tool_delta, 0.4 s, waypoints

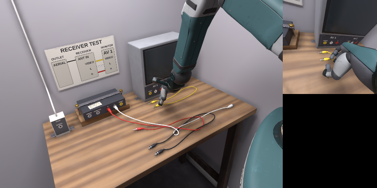R 45 521 772, -39 92 -3, 14 9 99, 12, tips 18 28 107, 17 66 108, 6 43 74. Camera 568, -4 52 86, 100 8 0

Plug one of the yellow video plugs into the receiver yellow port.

R475512495496486484501t500500500i500500500m500500500
